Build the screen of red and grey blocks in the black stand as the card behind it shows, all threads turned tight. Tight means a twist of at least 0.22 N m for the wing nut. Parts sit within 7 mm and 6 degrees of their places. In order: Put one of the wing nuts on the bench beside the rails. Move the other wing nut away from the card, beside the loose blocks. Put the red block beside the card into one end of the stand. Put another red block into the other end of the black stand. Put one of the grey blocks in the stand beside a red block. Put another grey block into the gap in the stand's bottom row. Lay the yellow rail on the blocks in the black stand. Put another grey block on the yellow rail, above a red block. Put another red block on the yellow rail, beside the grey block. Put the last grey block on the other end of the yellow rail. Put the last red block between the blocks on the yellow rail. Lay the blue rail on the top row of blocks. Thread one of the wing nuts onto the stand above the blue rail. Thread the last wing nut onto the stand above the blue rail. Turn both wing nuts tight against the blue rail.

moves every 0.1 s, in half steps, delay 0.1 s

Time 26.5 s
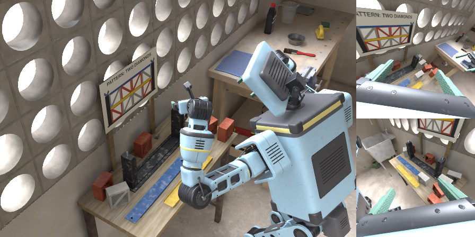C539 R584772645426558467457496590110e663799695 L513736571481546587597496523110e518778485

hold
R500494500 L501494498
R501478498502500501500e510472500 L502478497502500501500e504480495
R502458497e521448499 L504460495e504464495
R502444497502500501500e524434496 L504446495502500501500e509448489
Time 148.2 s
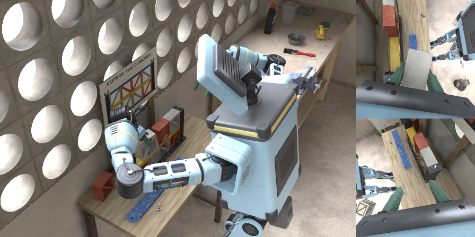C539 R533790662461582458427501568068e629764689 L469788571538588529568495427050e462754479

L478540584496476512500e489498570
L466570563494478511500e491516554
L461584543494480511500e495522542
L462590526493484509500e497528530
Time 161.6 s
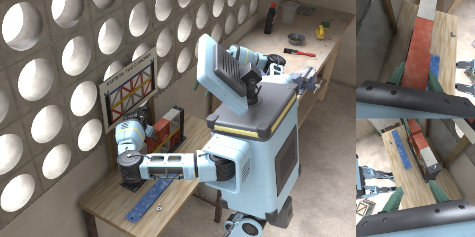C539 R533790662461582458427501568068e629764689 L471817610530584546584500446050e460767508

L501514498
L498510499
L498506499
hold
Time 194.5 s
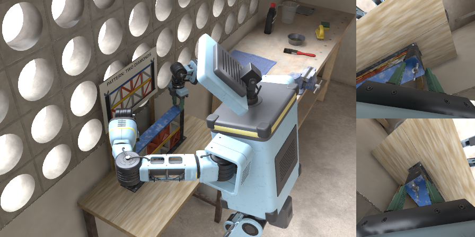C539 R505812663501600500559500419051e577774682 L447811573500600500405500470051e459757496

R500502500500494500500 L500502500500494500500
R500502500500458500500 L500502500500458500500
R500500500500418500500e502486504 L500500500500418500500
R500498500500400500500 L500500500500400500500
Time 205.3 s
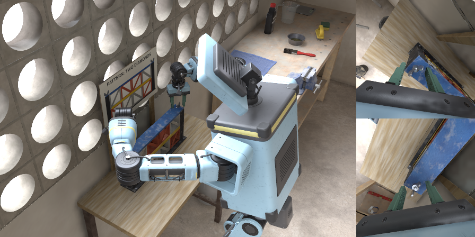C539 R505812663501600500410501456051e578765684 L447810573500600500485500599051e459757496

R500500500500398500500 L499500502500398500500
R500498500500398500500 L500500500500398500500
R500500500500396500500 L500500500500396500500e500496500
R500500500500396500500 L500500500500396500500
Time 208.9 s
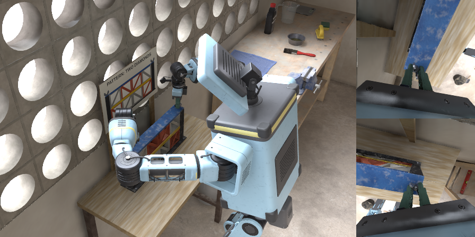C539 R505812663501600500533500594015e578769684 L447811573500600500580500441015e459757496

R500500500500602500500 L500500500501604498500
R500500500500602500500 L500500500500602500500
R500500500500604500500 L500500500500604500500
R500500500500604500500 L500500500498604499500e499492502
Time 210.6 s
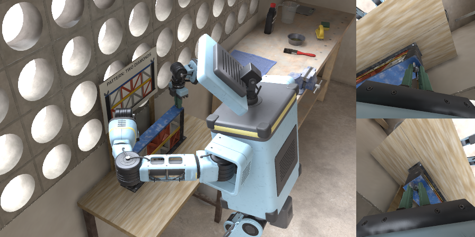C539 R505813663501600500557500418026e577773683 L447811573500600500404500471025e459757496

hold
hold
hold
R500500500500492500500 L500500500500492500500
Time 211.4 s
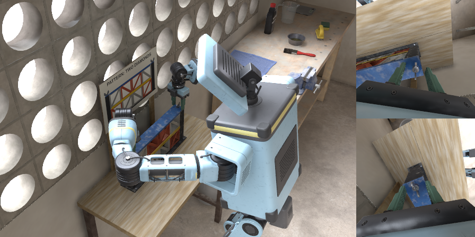C539 R505813663501600500585499447051e577772683 L447811573500600500424500435051e459757496

R500500500500396500500 L500500500500398500500
R500500500500396500500 L500500500499396502500
R500500500500398500500 L500500500499396502500
R500500500500398500500 L500500500502396501500
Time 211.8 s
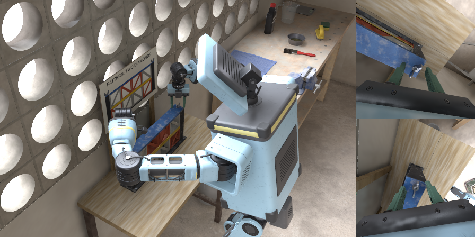C539 R505813663501600500599499512051e577771683 L447811573500600500482500402051e459757497

R500500500500396500500 L500500500502396501500e500494497
R500498500500396500500 L500500500500398500500
R500500500500396500500 L500500500500398500500
R500500500500396500500 L500500500500396500500
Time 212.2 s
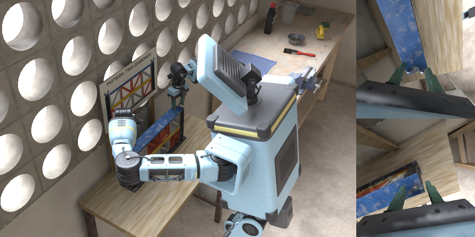C539 R505812663501600500555499583051e578769684 L447811573500600500563500422051e459757496

R498500499500396500500 L500500500499396502500
R498498499500398500500 L500500500499396502500
R500500500500398500500 L500500500502396501500
R500500500500396500500 L500500500502396501500e501494498
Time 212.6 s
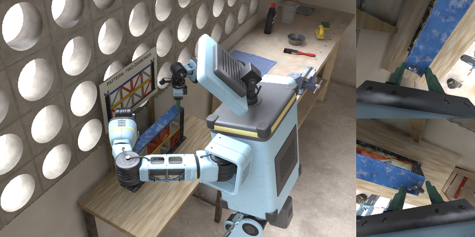C539 R505812663501600500482500598051e578768684 L447811573500600500599500489051e459758496

R500500500500396500500 L500500500500398500500
R500500500500396500500 L500498500500398500500
R500504500498396499500 L501502498500396500500
R500500500500396500500 L500500500499396502500
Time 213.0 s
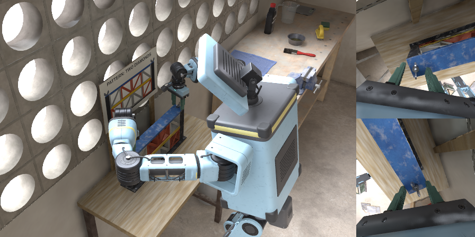C539 R505813663501600500418500557051e578767684 L447811573500600500579500561051e459757496

R500498500500398500500 L500500500499396502500
R500500500500398500500 L500500500500396500500
R500500500500396500500 L500500500500398500500e498494499
R500500500500396500500e500488503 L500500500500398500500
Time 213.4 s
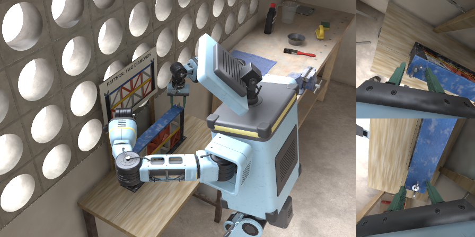C539 R505813663501600500401501484051e578766684 L447811573500600500513500599051e459757496

R500500500500396500500 L500500500500396503500
R500496500500396500500 L500498500499396502500
R500502500500398500500 L500502500500396500500
R500500500500398500500 L499500502500396500500
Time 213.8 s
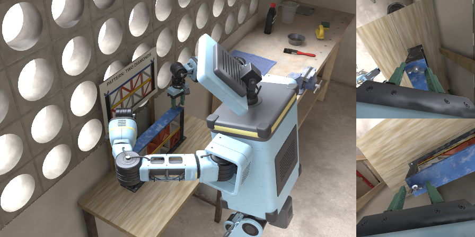C539 R505812663501600500441501419051e578764685 L447811573500600500441500580051e459757496

R500500500500396500500 L500500500500398500500
R500500500500404500500 L500500500500404500500
R500500500500440500500 L500500500500440500500
R500500500500478500500 L500500500500478500500
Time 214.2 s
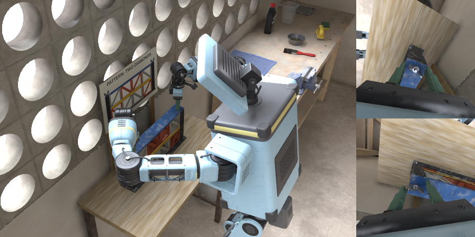C539 R505813663501600500502500400051e578764685 L447811573500600500404500527051e459758496

hold
hold
R500500500501500498460 L500500500500500500460
R500500500501500498460 L500500500500500500460
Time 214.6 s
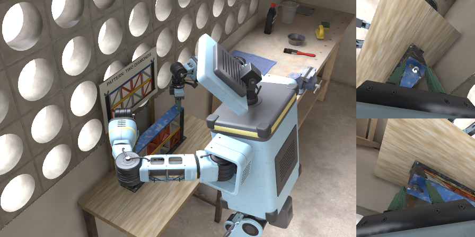C539 R505813663501600500512500401051e578764685 L447811573500600500402500518048e459758496

R500500500500500500460 L500500500500500500460
R500500500500500500470
hold
hold
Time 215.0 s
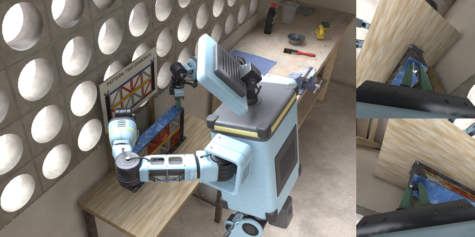C539 R505813663501600501512500401015e578764685 L447811573500600500402500518015e459758496

R500500500500508500500 L500500500500508500500
R500500500500544500500 L500500500500544500500
R500500500500582500500 L500500500500582500500e500492500
R500500500500600500500 L500500500500600500500
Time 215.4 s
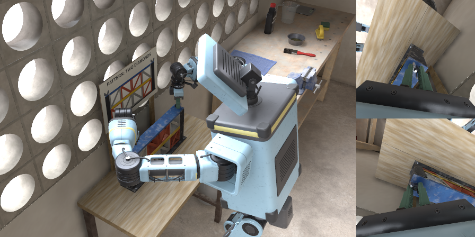C539 R505813663501600500499500400015e578764685 L447811573500600500405500531015e459758497

R500500500500602500500 L500500500500602500500
R501500498500604500500 L500500500500604500500
R501500498502604501500 L500500500501604498500
R501500498502602501500e502498501 L500500500501604498500
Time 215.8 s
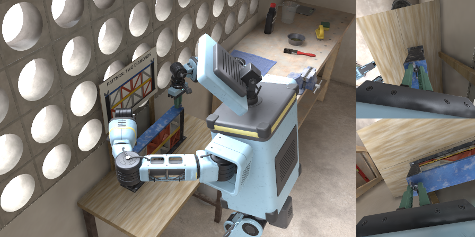C539 R505813663501600500430501428015e578765684 L447811573500600500452500588015e459757496

R501500498500602500500 L500500500500604500500
R500500500499604502500 L500500500500604500500
R500500500499604502500 L500500500500604500500e500494500
R500500500500604500500 L500500500500604500500
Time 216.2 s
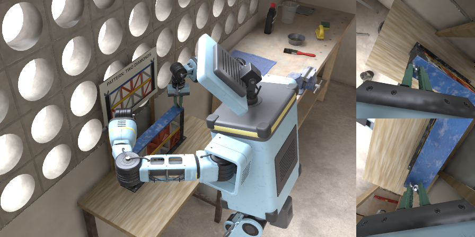C539 R505813663501600500400501507015e578766684 L447811573500600500536500593015e459757496

R498500499500604500500 L500500500500602500500
R498500499500604500500 L500500500500602500500
R500500500500604500500 L500500500498604499500
R500500500500604500500 L500500500498604499500
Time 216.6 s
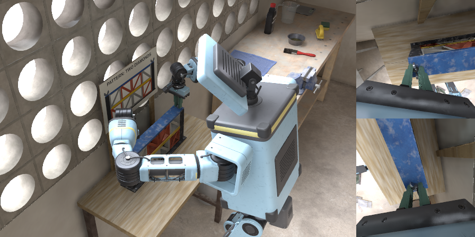C539 R505813663501600500433501575015e578767684 L447811573500600500591500542015e459757496

R500500500500604500500 L500500500501604498500
R498500499500602500500 L500500500501604498500e501496498
R498500499500602500500 L500500500500604500500
R500500500500604500500 L500500500498604499500
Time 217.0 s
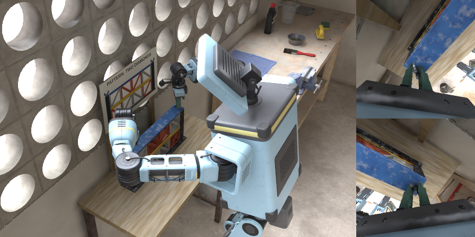C539 R505813663501600500504500600015e578769684 L447811573500600500594500466015e459757496

R500500500500604500500 L500500500498604499500
R500500500502604501500 L500500500501604498500
R500500500502604501500 L500500500501602498500
R500500500500604500500 L500500500500602500500
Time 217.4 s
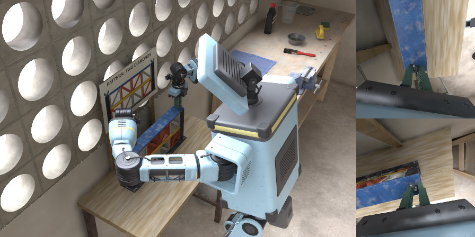C539 R505813663501600500573499569015e578770683 L447811573500600501544501410015e459758496

R500500500500604500500e499500502 L500500500500604500500e499494502
R500500500500604500500 L500500500498604499500
R500500500500602500500 L500500500498604499500
R500500500500602500500 L500500500500604500500
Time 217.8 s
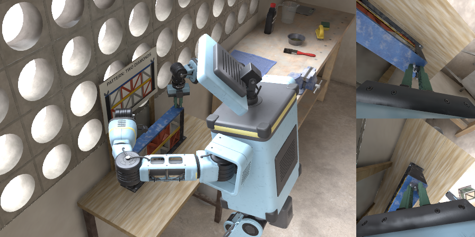C539 R505813663501600500600499508015e577771683 L447811573500600500478500402015e459757496

R500500500500604500500 L500500500500604500500
R500500500500604500500 L500500500500604500500
R500500500500596500500 L500500500500596500500
R500500500500560500500 L500500500500560500500
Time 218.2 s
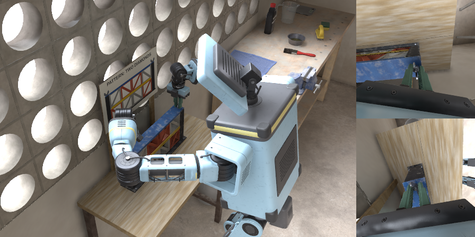C539 R505813663501600500571499430015e577773683 L447811573500600500411500454015e459758496

R500500500500522500500 L500500500500522500500
hold
hold
R500500500500500500536 L500500500500500500536
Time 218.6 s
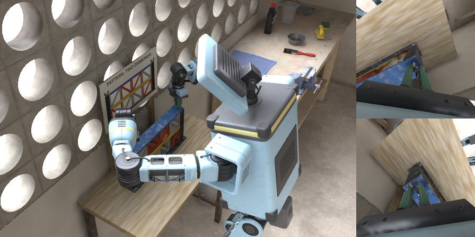C539 R505813663501600500557500418015e577773683 L447811573500600500405500470015e459758496

hold
hold
hold
hold
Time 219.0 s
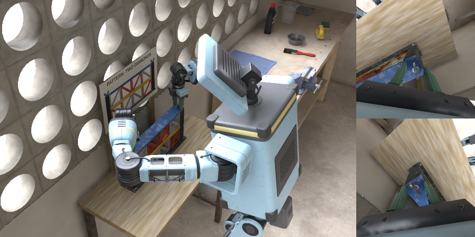C539 R505813663501600500557500418050e577773683 L447811573500600500405500470051e459758496

hold
R500500500500494500500 L500500500500492500500e500492500
R500500500500458500500 L500500500500458500500
R500500500500420500500 L500498500500418500500
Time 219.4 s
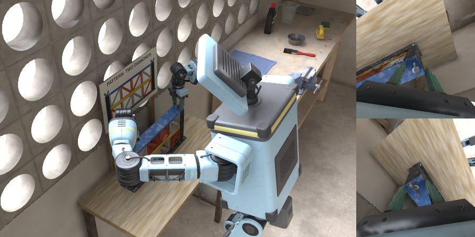C539 R505813663501600500567499426051e577773683 L447811573500600501409500458051e459757496

R500500500500402500500 L501500498500400500500
R500500500500400500500 L500500500500398500500
R500500500500398500500 L500500500500396500500
R500500500500398500500 L500500500500396500500e500496500
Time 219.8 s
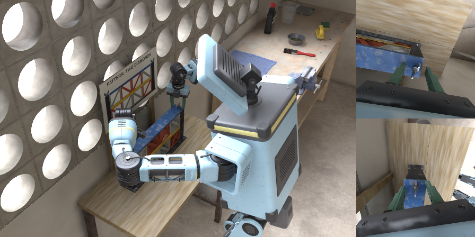C539 R505813663501600500600499491051e577772683 L447811573500600500463500407051e459758496

R500498500500398500500 L500500500500396500500
R500500500500398500500 L500500500500396500500
R500500500500398500500 L500502500500398500500
R500500500500398500500 L500500500499398502500
